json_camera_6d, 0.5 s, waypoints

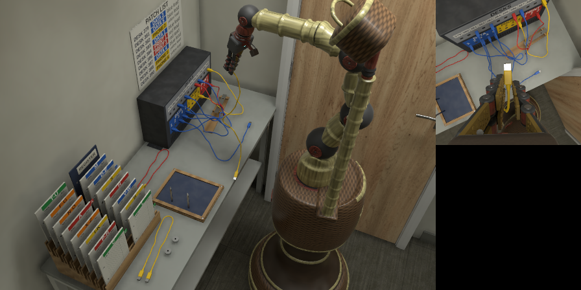R 57 -322 1815, -20 52 83, 74 -47 47, 13. Camera 2308, 0 -71 -71
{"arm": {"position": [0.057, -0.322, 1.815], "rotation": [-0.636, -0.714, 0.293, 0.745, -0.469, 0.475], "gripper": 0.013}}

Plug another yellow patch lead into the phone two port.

{"arm": {"position": [0.068, -0.384, 1.884], "rotation": [-0.764, -0.618, 0.188, 0.600, -0.571, 0.560], "gripper": 0.000}}
